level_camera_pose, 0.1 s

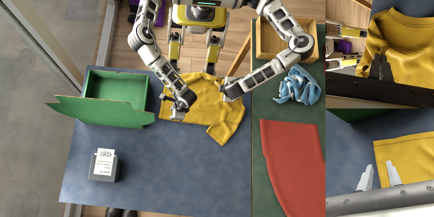R 40 1145 329, -25 97 -1, 9 4 100, 30. L 301 1146 457, 7 90 42, -8 43 -90, 4. Base. Camera 1220, 0 96 29, 100 0 0
R510786332475597499509504600030 L575787364507590542492543410004 B500500500

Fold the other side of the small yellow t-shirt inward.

R504791332470595501510502600030 L574791359511590542494542410001
